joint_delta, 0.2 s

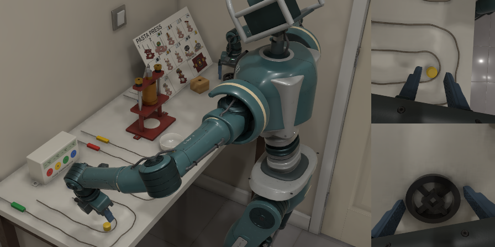R joints 88 68 -123 66 -75 58 -117, 436 -558 862, 0 -1 -100, 94 35 0, 103. L joints 95 87 -120 91 -69 69 -104, 344 470 914, -6 -34 -94, -99 17 0, 40. Torso joints 465. Base. Camera -448 1280 2021, 43 -70 -57, -85 -52 0

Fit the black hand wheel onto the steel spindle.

R498498500495502500498475
